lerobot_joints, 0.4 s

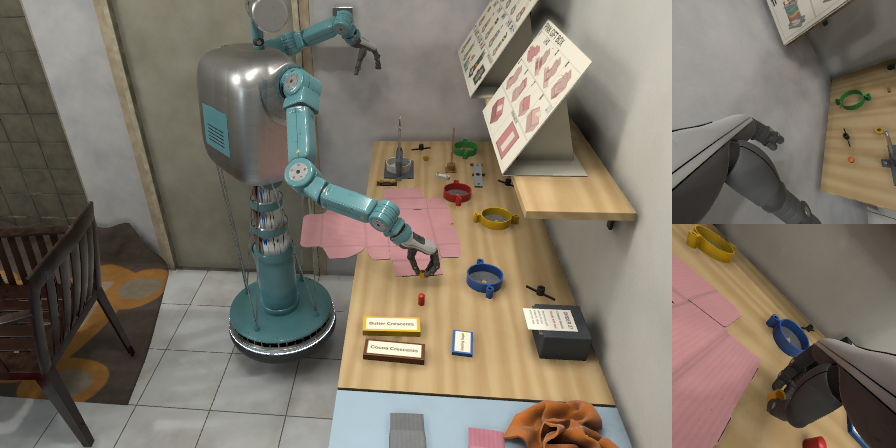R joints -35 33 69 68 68 -50 -33, 71 -760 44, 2 -3 -100, 71 -71 3, 9, tips 15 33 124, 21 58 125, 3 57 125. L joints 91 15 -67 90 51 -98 64, 552 37 371, 0 0 -100, -100 0 0, 96, tips 15 12 123, 21 -106 124, 4 -106 125. Torso joints 372. Base. Camera -853 -1611 988, 50 69 -53, 79 -61 -5
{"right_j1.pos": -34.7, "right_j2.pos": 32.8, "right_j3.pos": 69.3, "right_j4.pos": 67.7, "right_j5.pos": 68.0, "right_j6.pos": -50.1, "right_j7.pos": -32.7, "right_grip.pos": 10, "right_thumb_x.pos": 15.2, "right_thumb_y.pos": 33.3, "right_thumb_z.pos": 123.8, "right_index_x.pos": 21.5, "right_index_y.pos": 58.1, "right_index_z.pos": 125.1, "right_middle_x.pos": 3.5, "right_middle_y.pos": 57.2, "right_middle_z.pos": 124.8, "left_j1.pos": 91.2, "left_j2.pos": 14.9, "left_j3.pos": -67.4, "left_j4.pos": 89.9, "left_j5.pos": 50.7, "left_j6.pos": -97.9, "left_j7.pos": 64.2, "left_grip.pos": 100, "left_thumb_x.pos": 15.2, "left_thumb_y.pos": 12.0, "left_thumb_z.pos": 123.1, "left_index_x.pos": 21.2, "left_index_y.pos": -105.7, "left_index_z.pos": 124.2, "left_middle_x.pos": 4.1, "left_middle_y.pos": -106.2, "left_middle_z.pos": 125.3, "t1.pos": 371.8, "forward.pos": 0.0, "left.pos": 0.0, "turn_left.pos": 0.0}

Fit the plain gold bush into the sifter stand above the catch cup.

{"right_j1.pos": -34.8, "right_j2.pos": 29.0, "right_j3.pos": 63.4, "right_j4.pos": 90.0, "right_j5.pos": 54.2, "right_j6.pos": -54.4, "right_j7.pos": -11.1, "right_grip.pos": 0, "right_thumb_x.pos": 16.1, "right_thumb_y.pos": 46.3, "right_thumb_z.pos": 119.6, "right_index_x.pos": 20.0, "right_index_y.pos": 49.5, "right_index_z.pos": 121.7, "right_middle_x.pos": 3.9, "right_middle_y.pos": 52.5, "right_middle_z.pos": 122.7, "left_j1.pos": 91.2, "left_j2.pos": 14.9, "left_j3.pos": -67.4, "left_j4.pos": 89.9, "left_j5.pos": 50.7, "left_j6.pos": -97.9, "left_j7.pos": 64.2, "left_grip.pos": 100, "left_thumb_x.pos": 15.2, "left_thumb_y.pos": 12.0, "left_thumb_z.pos": 123.1, "left_index_x.pos": 21.2, "left_index_y.pos": -105.7, "left_index_z.pos": 124.2, "left_middle_x.pos": 4.1, "left_middle_y.pos": -106.2, "left_middle_z.pos": 125.3, "t1.pos": 371.7, "forward.pos": 0.0, "left.pos": -0.1, "turn_left.pos": 0.0}
